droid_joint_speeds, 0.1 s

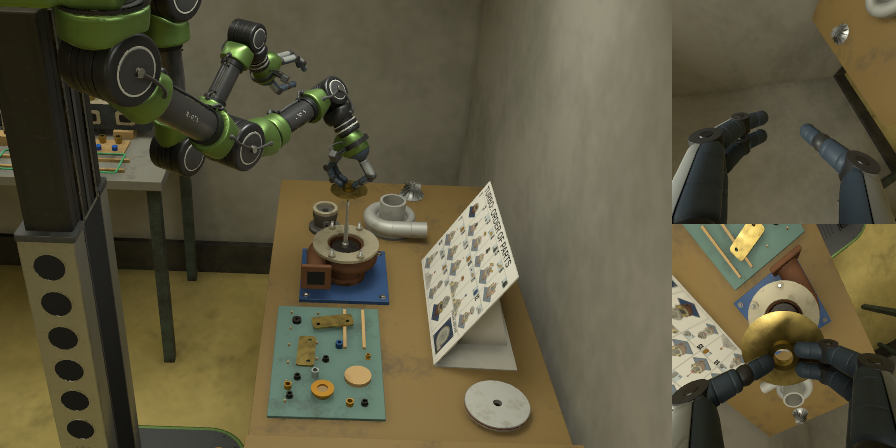R joints -57 44 51 -40 -91 -96, 490 273 269, 0 0 -100, -87 49 0, 19, tips 0 -18 129, 12 18 131, -12 18 131. L joints 59 -5 138 0 -105 -19, 341 601 428, 64 67 -38, -39 -15 -91, 35, tips 0 26 145, 12 -25 146, -12 -26 147. Torso joints 816. Base. Camera 423 -1363 1184, 2 85 -53, 100 0 4

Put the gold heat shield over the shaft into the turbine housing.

[-0.01, 0.04, -0.28, 0.00, 0.18, 0.16, 0.96, 0.000, 0.000, 0.000, 0.000, 0.000, 0.000, 0.000, 0.000, 0.000, 0.00, 0.00, 0.00, 0.00, 0.00, 0.00, 0.72, 0.000, 0.000, 0.000, 0.000, 0.000, 0.000, 0.000, 0.000, 0.000, 0.000, 0.000, 0.000, 0.00]
